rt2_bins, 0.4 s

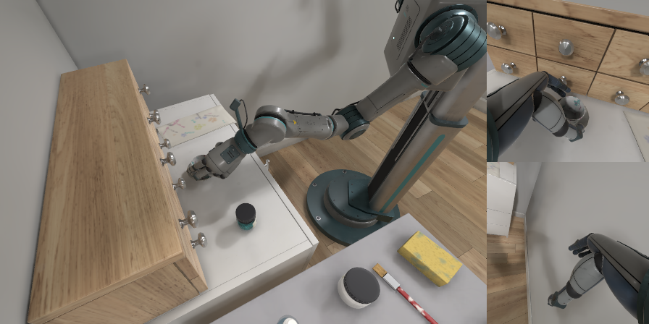R 271 -396 281, 0 0 -100, 100 0 0, 93, tips 15 -10 122, 21 103 119, 4 105 123, -13 105 119, -28 101 98. L 632 509 58, 69 -23 -69, -32 -95 0, 70, tips 16 -4 122, 24 -89 122, 7 -88 123, -8 -29 69, -17 -30 61. Camera 388 878 535, 21 -63 -75, -96 -26 -5

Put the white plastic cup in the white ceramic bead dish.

0 128 128 128 128 128 128 0 128 128 128 128 128 128 128 128 128 128 128 128 128 128 128 100 138 164 128 128 128 65 128 128 128 128 129 129 127 128 128 127 127 131 127 126 132
